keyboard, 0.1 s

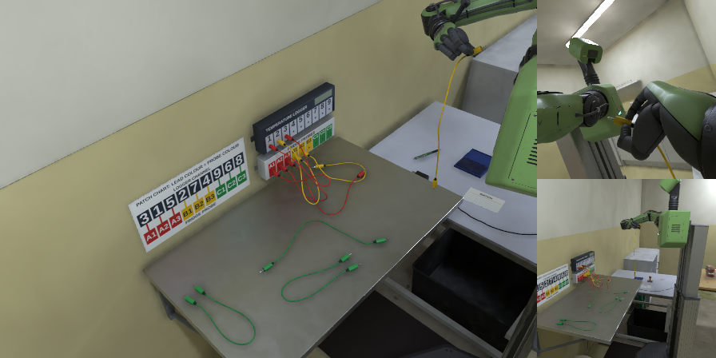R 452 521 1019, 49 33 -81, -67 -45 -59, 2, tips 18 35 106, 19 57 108, 7 46 62, -10 44 55. Base. Camera 1030, -5 65 76, 100 8 0

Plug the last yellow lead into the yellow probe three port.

> x2
